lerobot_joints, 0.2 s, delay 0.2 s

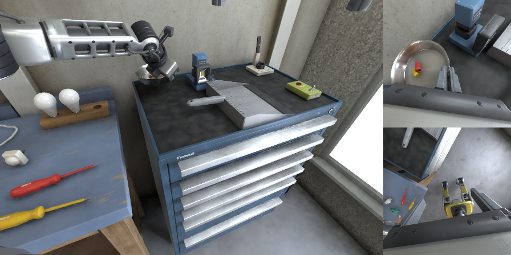R joints 153 0 -113 68 -25 100 -120, 340 33 1291, 0 0 -100, 0 -100 0, 110. L joints 108 50 -114 82 -108 51 -160, 647 341 1036, 66 9 -74, -23 -92 -32, 5. Torso joints 414. Camera 119 33 1297, 71 30 -64, 39 -92 0
{"right_j1.pos": 153.3, "right_j2.pos": 0.2, "right_j3.pos": -113.1, "right_j4.pos": 67.6, "right_j5.pos": -24.9, "right_j6.pos": 100.3, "right_j7.pos": -120.4, "right_grip.pos": 100, "left_j1.pos": 108.3, "left_j2.pos": 50.1, "left_j3.pos": -113.7, "left_j4.pos": 81.5, "left_j5.pos": -107.6, "left_j6.pos": 50.7, "left_j7.pos": -159.7, "left_grip.pos": 5, "t1.pos": 413.9}

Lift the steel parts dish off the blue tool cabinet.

{"right_j1.pos": 153.3, "right_j2.pos": 0.3, "right_j3.pos": -113.1, "right_j4.pos": 67.8, "right_j5.pos": -24.9, "right_j6.pos": 100.2, "right_j7.pos": -120.3, "right_grip.pos": 100, "left_j1.pos": 111.0, "left_j2.pos": 49.7, "left_j3.pos": -115.2, "left_j4.pos": 81.6, "left_j5.pos": -106.3, "left_j6.pos": 51.5, "left_j7.pos": -160.2, "left_grip.pos": 0, "t1.pos": 413.8}
